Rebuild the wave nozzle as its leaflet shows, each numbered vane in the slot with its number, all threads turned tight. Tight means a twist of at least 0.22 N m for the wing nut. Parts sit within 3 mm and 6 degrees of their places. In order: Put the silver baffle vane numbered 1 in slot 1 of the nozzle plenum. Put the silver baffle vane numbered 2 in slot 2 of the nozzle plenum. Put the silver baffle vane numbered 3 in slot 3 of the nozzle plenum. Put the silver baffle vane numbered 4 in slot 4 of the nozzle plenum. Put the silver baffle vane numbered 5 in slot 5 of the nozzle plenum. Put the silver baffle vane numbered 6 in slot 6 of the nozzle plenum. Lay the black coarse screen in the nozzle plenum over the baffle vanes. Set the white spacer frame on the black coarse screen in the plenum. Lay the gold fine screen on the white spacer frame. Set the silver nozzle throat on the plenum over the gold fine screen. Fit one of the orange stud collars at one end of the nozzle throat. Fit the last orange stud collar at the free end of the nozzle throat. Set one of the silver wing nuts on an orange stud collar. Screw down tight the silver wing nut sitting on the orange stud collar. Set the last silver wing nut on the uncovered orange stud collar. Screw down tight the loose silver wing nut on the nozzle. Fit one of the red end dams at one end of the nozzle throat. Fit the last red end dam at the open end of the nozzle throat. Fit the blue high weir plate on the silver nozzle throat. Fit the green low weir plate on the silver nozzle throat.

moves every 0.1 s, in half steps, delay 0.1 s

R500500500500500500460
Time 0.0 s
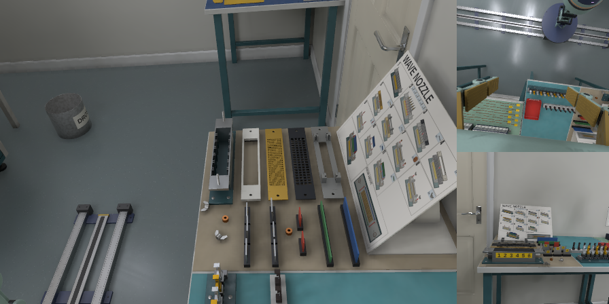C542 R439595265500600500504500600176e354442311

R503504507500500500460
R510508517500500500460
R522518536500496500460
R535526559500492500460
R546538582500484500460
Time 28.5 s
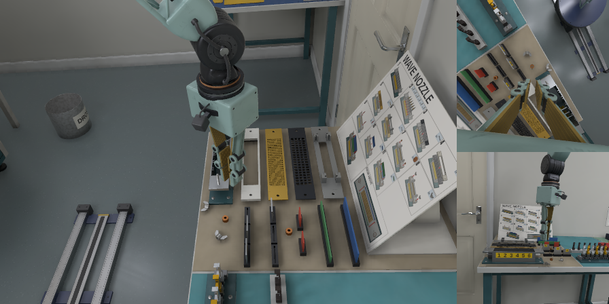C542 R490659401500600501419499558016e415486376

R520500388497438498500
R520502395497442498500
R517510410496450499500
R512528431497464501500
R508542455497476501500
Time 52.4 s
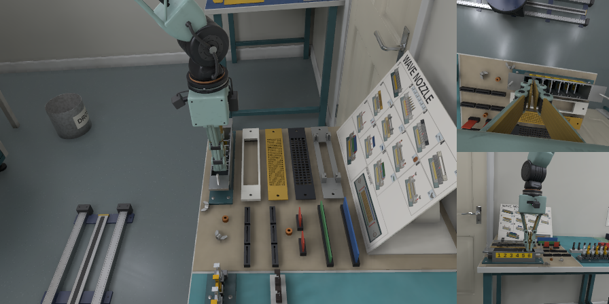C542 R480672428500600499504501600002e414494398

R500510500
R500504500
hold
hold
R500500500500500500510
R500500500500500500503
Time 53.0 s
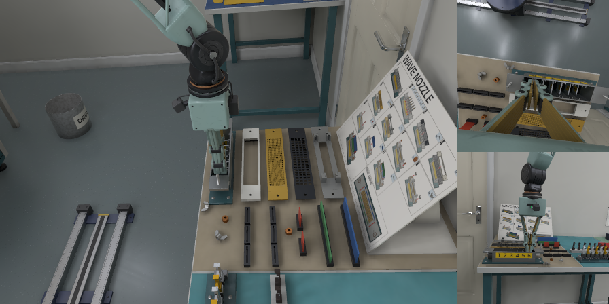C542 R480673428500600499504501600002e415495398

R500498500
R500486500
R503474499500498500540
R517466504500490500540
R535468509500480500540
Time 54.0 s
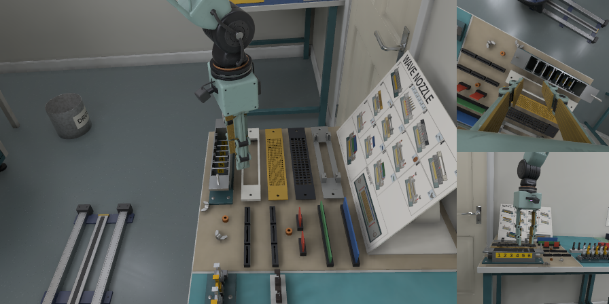C542 R498666433499600499458501591058e420503398

R598504530501418498500
R599502528502418497500
R598502527502420497500
R591504525502426497500
R580506525502434497500
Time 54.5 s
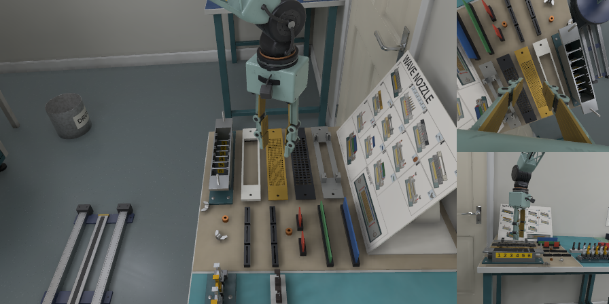C542 R525666440498600499406498534058e431523401

R564516519503446495500
R548526515503460495500
R528534509503478495500
R512534503502492497500
R503524502
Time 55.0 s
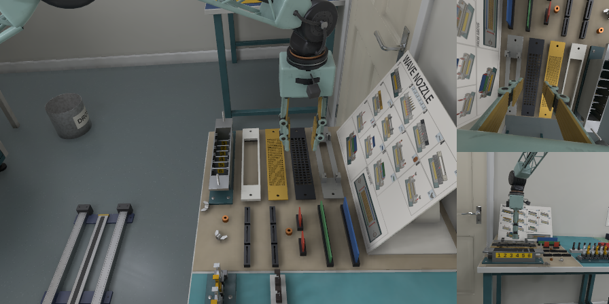C542 R535671443499600500400499504058e437538402

R502514501
R499508502499500497500
hold
hold
hold
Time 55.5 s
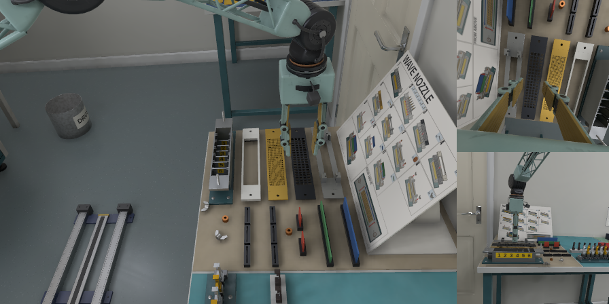C542 R535674443500600500400500504058e437538402

hold
hold
R500510500
R500520500
R500534500
R498538499
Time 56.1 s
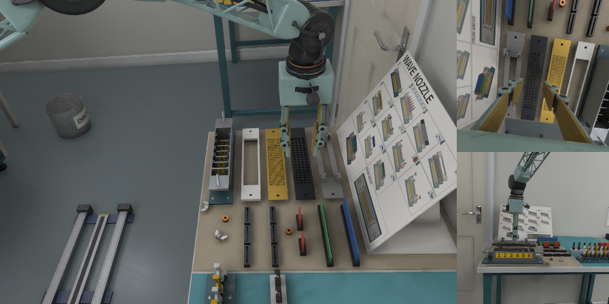C542 R535677443500600500400500504058e438540403

R500532500
R500520500501500498460
R500508500500500500460
R498504499500500500460
R500502500500500500460
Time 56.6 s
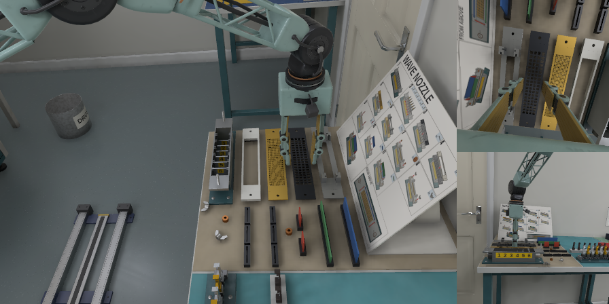C542 R535682443500600500400500504050e439543403

R500500500500500500490
R500488500500500500490
R500470500500500500490
R500434500
R494404501
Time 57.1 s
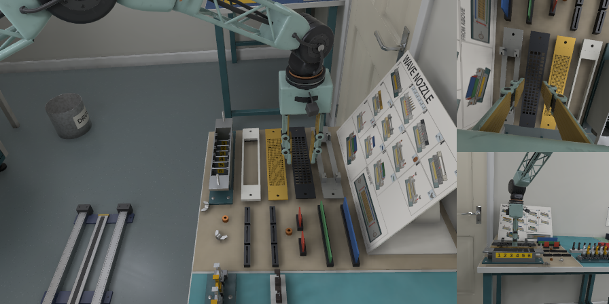C542 R535679443500600500400500504049e437539402

R473388501
R446394502
R408424504
R381454505
R364482505
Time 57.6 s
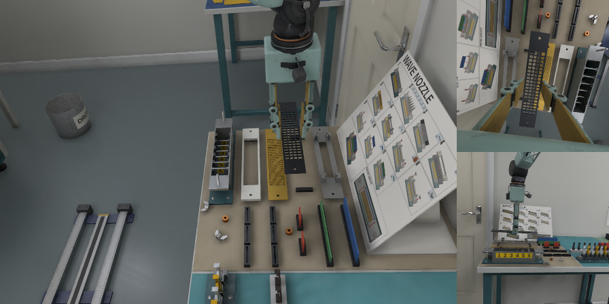C542 R522656444502600500400502504049e424510401

R359492506
R367498505498500506500
R384500504
R407500503
R428504503
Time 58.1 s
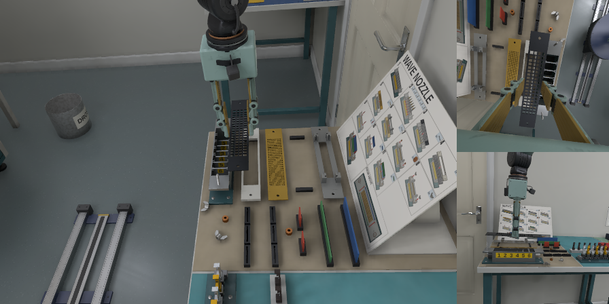C542 R487655445502600500400502504049e408490404

R457514503
R483524501
R497524501
R500514500
R502502501
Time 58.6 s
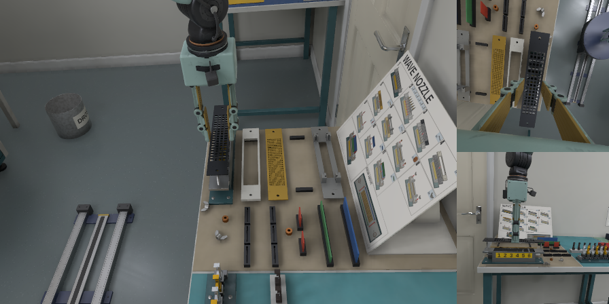C542 R481659446499600500400499504049e408491405

R502502501
R500502500
hold
hold
R500502500
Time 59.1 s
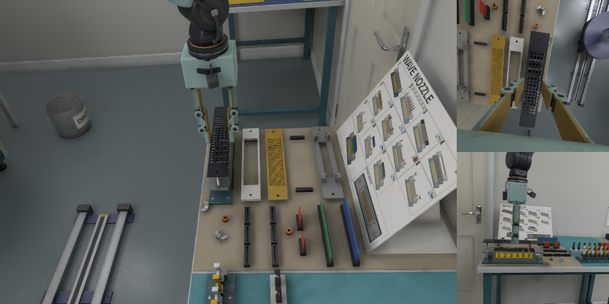C542 R481659446500600500400500504049e408491405

R500506500
R500510500
R499512497
R500518500
R500524500
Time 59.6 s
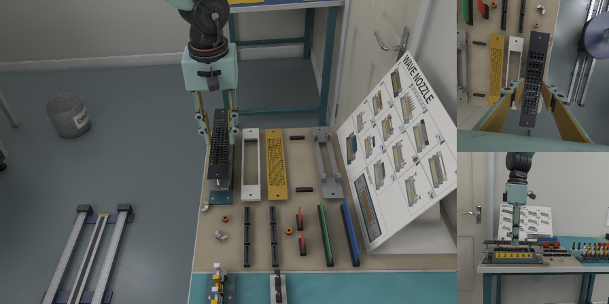C542 R481662446500600500400500504049e409493406

R500526500
R500528500
R500524500
R500516500
R500508500
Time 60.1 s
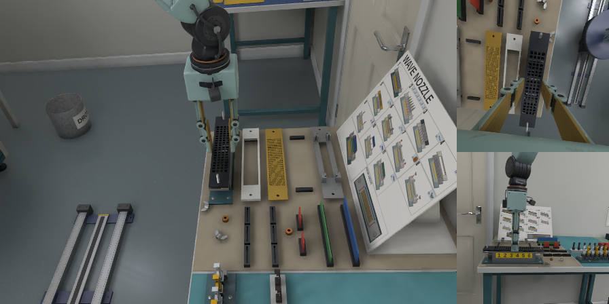C542 R481669446500600500400500504049e412497407

hold
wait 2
R500500500500500500510
R500500500500500500507
hold
hold
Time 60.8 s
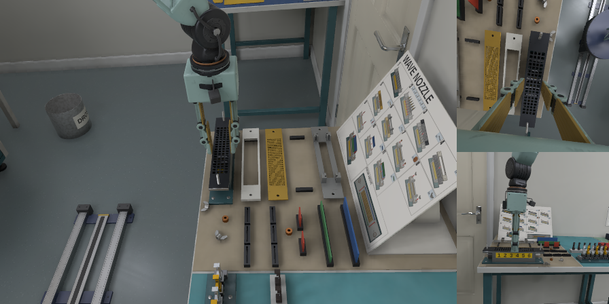C542 R481669446500600500400500504057e412497407

R500498500
R500486500
R503472499
R516464498499500502500
R537468498501500503497
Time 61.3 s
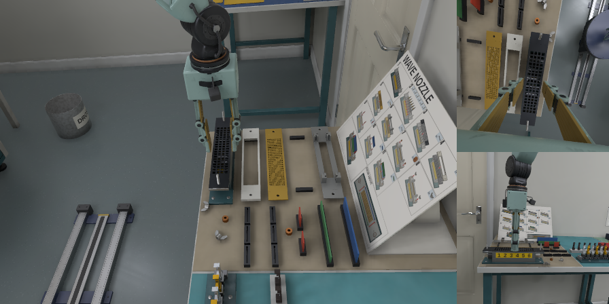C542 R482665446500600500400500504057e411495406

R569484498499500504500
R587500496501500506500
R582528497501500506500
R557548497501500506500
R529550500
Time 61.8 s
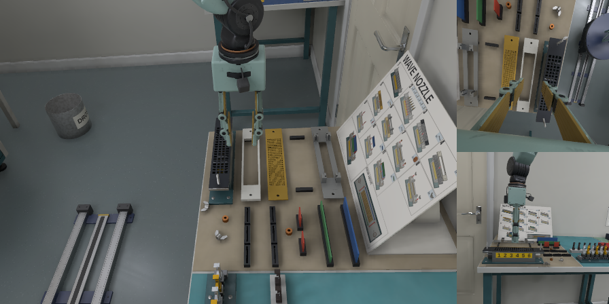C542 R499665444495600500400495504054e422509404

R513542502
R502524501
R500514500
hold
R500502500
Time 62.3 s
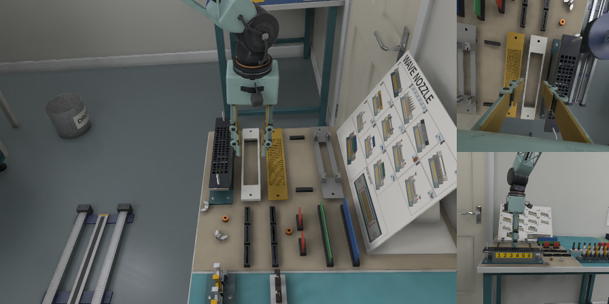C542 R501673445494600500400494504054e424513405

R500502500
hold
hold
hold
R499510502
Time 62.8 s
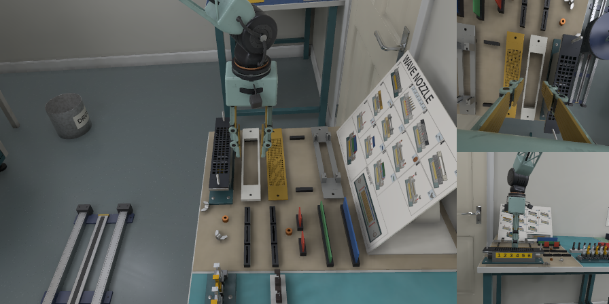C542 R501674445495600500400495504054e424513405

R499520502
R500532500
R500538500
R500532500
R499522502
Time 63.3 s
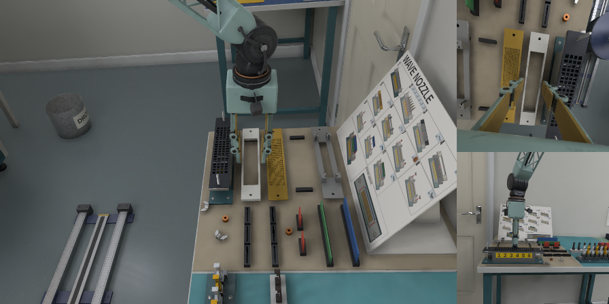C542 R501681445494600500400494504054e426518406

hold
hold
hold
R500500500500500500460
R500500500500500500460
R500500500500500500460
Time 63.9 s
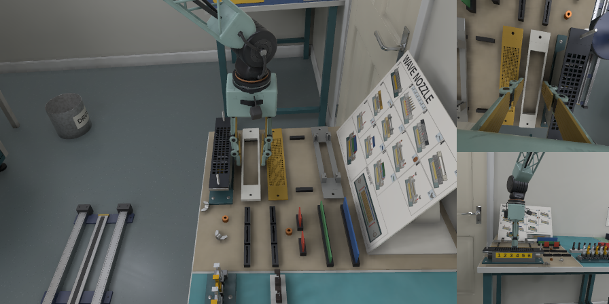C542 R501682445495600500400495504054e426518406

hold
R500500500500500500490
R500500500500500500490
R500498500500500500490
R500486500
R500468500
R500434500
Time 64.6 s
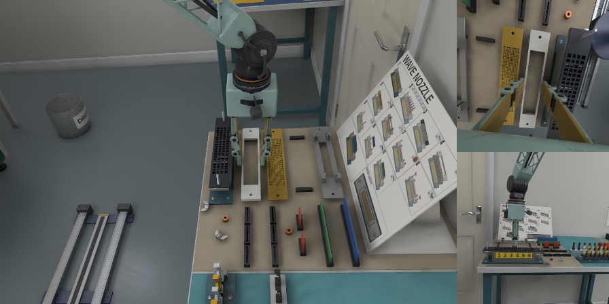C542 R501680445495600500400495504049e426517406

R498408499
R491392499
R478398500
R450426503
R423458504
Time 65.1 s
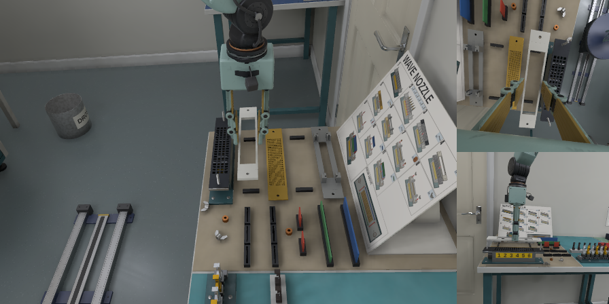C542 R498657445496600501400496505049e416499403

R418486503
R431500502
R458514501
R480524501
R496522499
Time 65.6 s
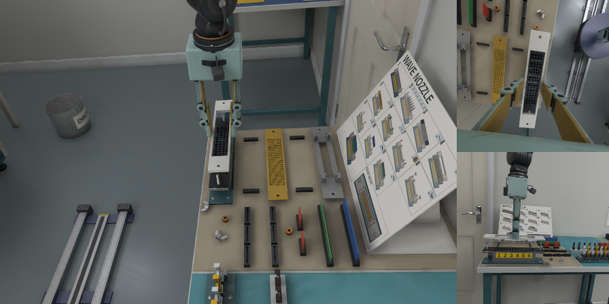C542 R482656446496600500400496504049e409492404

R502514501
R500506500
R500504500
hold
hold
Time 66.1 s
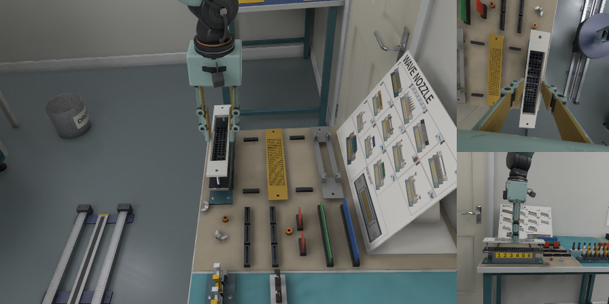C542 R481659446495600500400495504049e410494405

hold
R500504500
R500510500
R500516500
R500518500
R500524500
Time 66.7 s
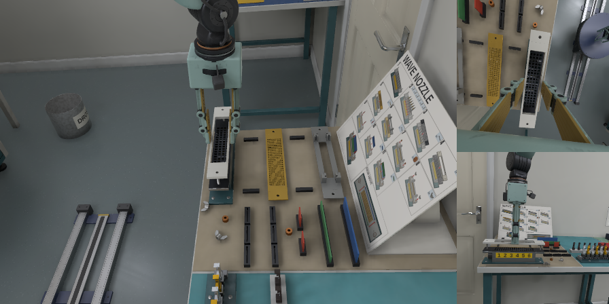C542 R481661446494600500400494504049e411495405

R500530500
R500530500
R500524500
R500512500
hold
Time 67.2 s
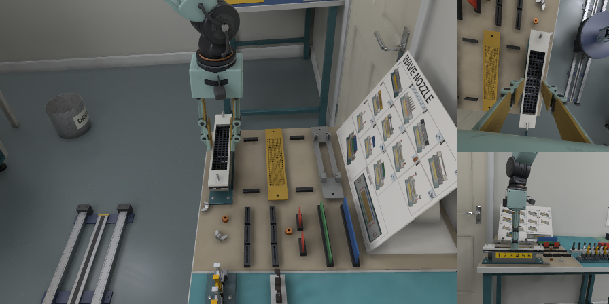C542 R481668446494600500400494504049e414499406

hold
hold
hold
R500500500500500500510
R500500500500500500508
hold
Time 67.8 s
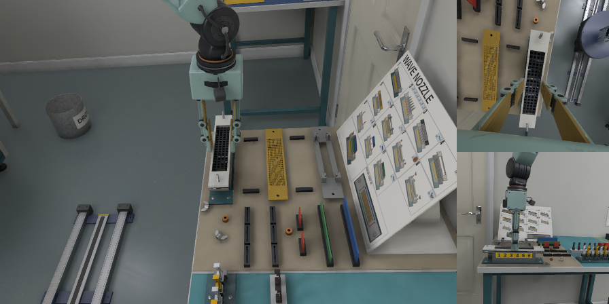C542 R481668446495600500400495504053e414499406

hold
R500496500
R500486500
R504474501
R513464499
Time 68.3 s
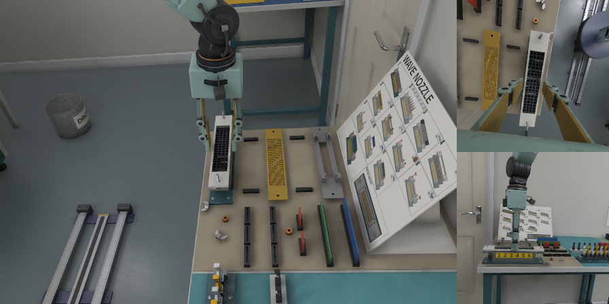C542 R482664446495600500400495504057e413497406

R533468498499500497500
R560482497
R580496499499500497500
R594504496
R597504495501500496500
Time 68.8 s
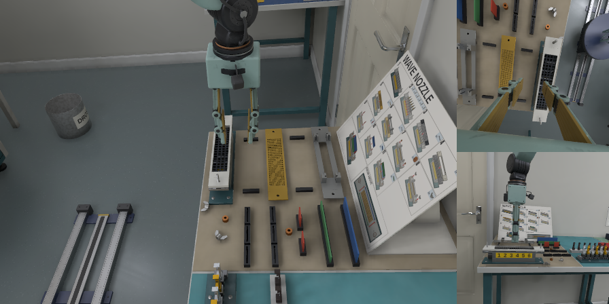C542 R500661445496600500400496504057e418503404

R597506495
R586516497502500494500
R569528498500500493500
R544540498500500493500
R524544500
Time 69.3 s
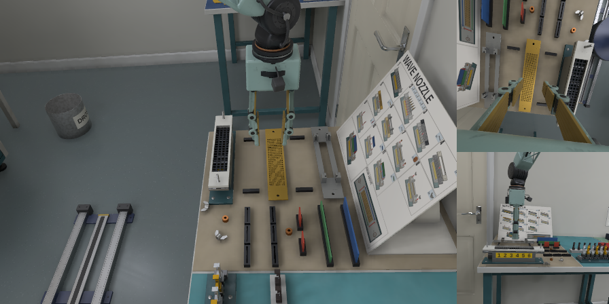C542 R516666444497600500400497504057e428518403

R510540499
R503532499
R502522501501500496500
R500514500
R499508502
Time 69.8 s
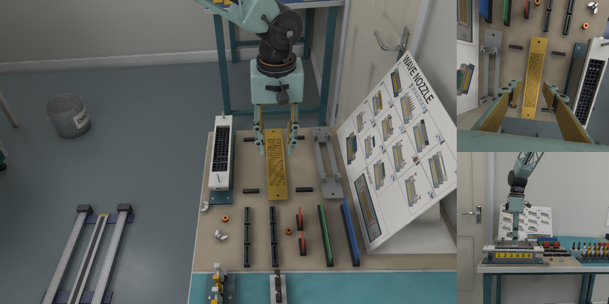C542 R518673444500600500400500504057e429522404

R499506502
hold
hold
hold
R500510500
R500520500
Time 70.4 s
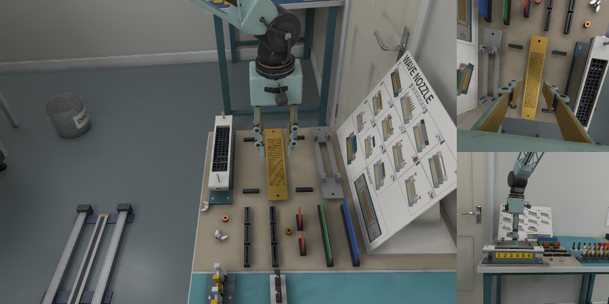C542 R518674444500600500400500504057e430522404

R500534500
R499538502
R499534502
R499522502500500500460
R500506500500500500460
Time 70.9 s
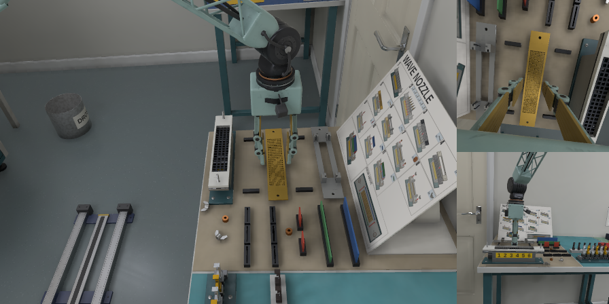C542 R518682444500600500400500504056e432527405

R500502500500500500460
R500500500501500498460
R500498500501500498490
R500488500500500500490
R500470500500500500490
